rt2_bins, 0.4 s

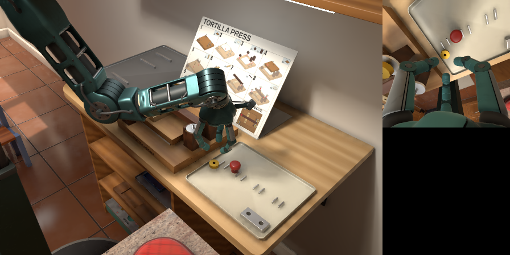R 403 -315 96, 0 0 -100, -90 -43 0, 36, tips 0 -26 152, 23 13 153, -23 13 153. Base. Camera -172 -780 723, 57 55 -61, 69 -72 -1

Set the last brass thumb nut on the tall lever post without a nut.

0 128 128 100 129 128 129 193 128 128 128 128 128 128 128 128 128 128 128 128
